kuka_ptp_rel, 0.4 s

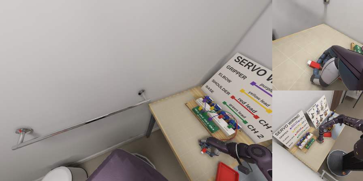R joints 44 48 -68 82 106 -62 -53, 413 -155 818, -33 9 -94, 26 97 0, 5, tips 14 26 91, 15 52 92, 5 36 62, -8 34 56, -18 33 50. Torso joints 714. Base. Camera 107 49 1430, 46 43 -78, 67 -74 0

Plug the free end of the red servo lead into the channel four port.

PTP_REL {A1 0.81, A2 0.76, A3 -0.43, A4 1.37, A5 0.28, A6 -0.02, A7 1.02}
GRIP(0.8)
SET_thumb({thumb_x 1.2, thumb_y 2.2, thumb_z -2.8})
SET_index({index_x 1.1, index_y -4.8, index_z -3.2})
SET_middle({middle_x 0.0, middle_y -0.1, middle_z -2.2})
SET_ring({ring_x 0.0, ring_y 0.0, ring_z -2.1})
SET_little({little_x 0.3, little_y 0.0, little_z -1.6})
